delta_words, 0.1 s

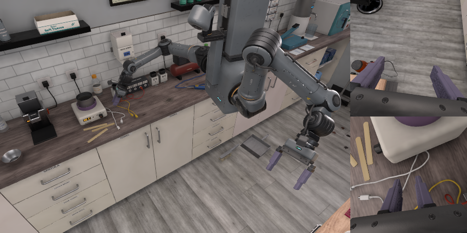R -446 966 1286, -50 85 -19, -36 0 93, 29. L 355 660 449, -50 74 -46, -55 14 82, 94. Base. Camera 1047, -1 65 76, 100 2 0

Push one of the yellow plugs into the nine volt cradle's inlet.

R right 6 down 1 near 17 tipnear 1 ccw 19 tipleft 1 L right 0 B500500500
